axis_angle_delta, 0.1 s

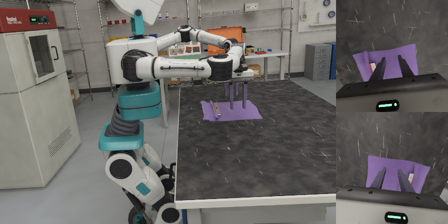R 491 -75 198, -1 0 -100, -99 15 1, 44. L 525 151 198, -1 0 -100, 99 -15 -1, 44. Base. Camera 107 -1285 606, 4 95 -31, 99 -8 -9

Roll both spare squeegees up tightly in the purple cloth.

right position: 5.0 -0.9 -0.1; rotation: -0.56 -0.83 0.00 0.7
left position: 4.9 -0.8 -0.1; rotation: 0.00 -1.00 0.07 0.5
base: 0.0 0.0 0.0
